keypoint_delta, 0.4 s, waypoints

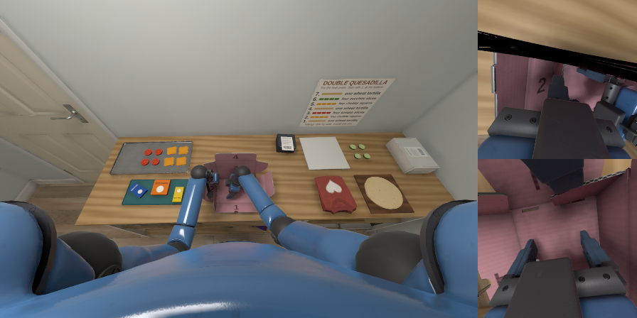R -58 891 362, -34 94 0, -1 0 100, 83. L -137 832 384, 16 96 25, 99 -17 2, 0. Base. Head 0 57. Camera 910, 0 84 55, 100 0 0

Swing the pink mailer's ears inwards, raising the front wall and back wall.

R510485499503500530504500470 L500503502499500499499500499 B500500500
